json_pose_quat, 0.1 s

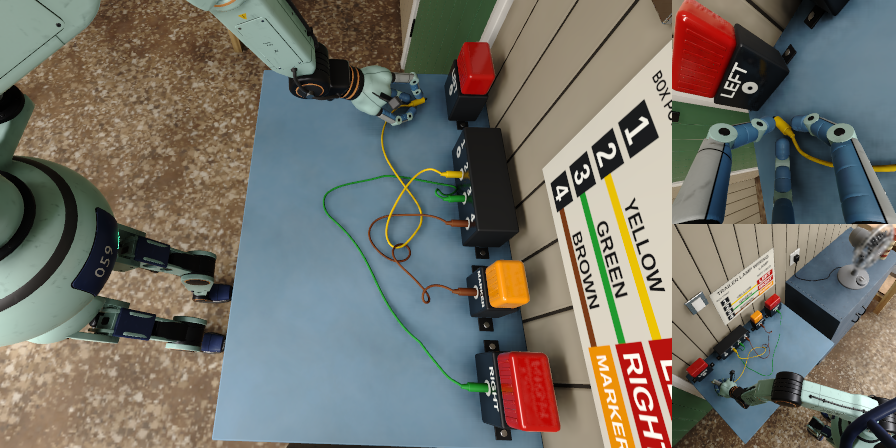R 634 357 18, 82 23 -53, -50 -15 -85, 22, tips 0 -20 146, 17 8 147, -17 8 146. Base. Camera 491 -191 628, -1 39 -92, 100 3 0
{"arm": {"position": [0.634, 0.357, 0.018], "rotation": [0.387, -0.699, 0.523, -0.296], "gripper": 0.022, "thumb": [0.000, -0.020, 0.146], "index": [0.017, 0.008, 0.147], "middle": [-0.017, 0.008, 0.146]}, "base": [0.000, 0.000, 0.000]}

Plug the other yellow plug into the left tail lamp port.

{"arm": {"position": [0.635, 0.357, 0.016], "rotation": [0.386, -0.700, 0.523, -0.295], "gripper": 0.024, "thumb": [0.000, -0.021, 0.147], "index": [0.017, 0.011, 0.146], "middle": [-0.017, 0.012, 0.146]}}
